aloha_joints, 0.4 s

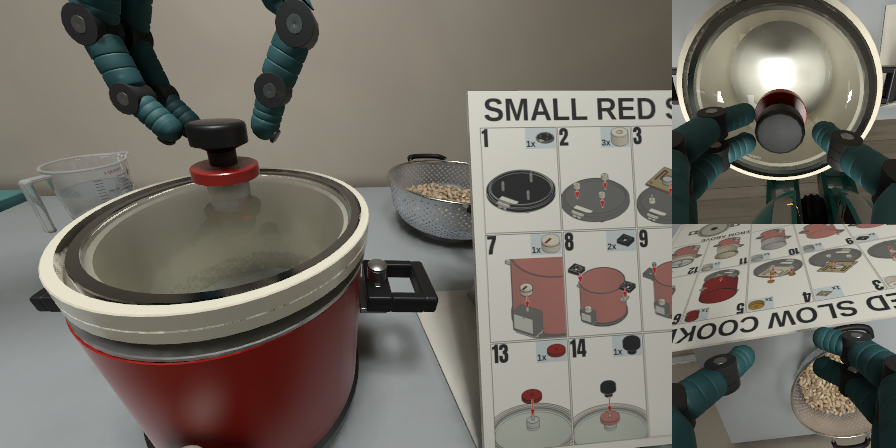R joints 91 89 -64 101 105 -99 -49, 437 -373 303, 0 0 -100, 11 99 0, 40, tips 0 -29 146, 12 28 147, -12 28 146. L joints 106 49 -74 112 -76 89 -12, 378 54 255, -1 0 -100, -13 -99 0, 39, tips 0 29 146, 12 -28 147, -12 -28 146. Torso joints 474. Base. Head -4 29. Camera 199 -6 273, 87 -6 -48, -7 -100 0
[1.857, 0.859, -1.293, 1.957, -1.318, 1.551, -0.203, 0.31, 0.000, 0.029, 0.146, 0.012, -0.028, 0.147, -0.012, -0.028, 0.146, 1.588, 1.551, -1.109, 1.758, 1.831, -1.723, -0.853, 0.32, 0.000, -0.029, 0.146, 0.012, 0.028, 0.147, -0.012, 0.028, 0.146, 0.474, 0.000, 0.000, 0.000, -0.069, 0.505]

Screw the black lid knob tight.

[1.905, 0.874, -1.358, 1.955, -1.292, 1.503, 0.735, 0.31, 0.000, 0.029, 0.146, 0.012, -0.027, 0.146, -0.012, -0.027, 0.146, 1.585, 1.550, -1.111, 1.757, 1.830, -1.722, -0.853, 0.32, 0.000, -0.029, 0.145, 0.012, 0.028, 0.146, -0.012, 0.028, 0.146, 0.475, 0.000, 0.000, 0.000, -0.068, 0.505]
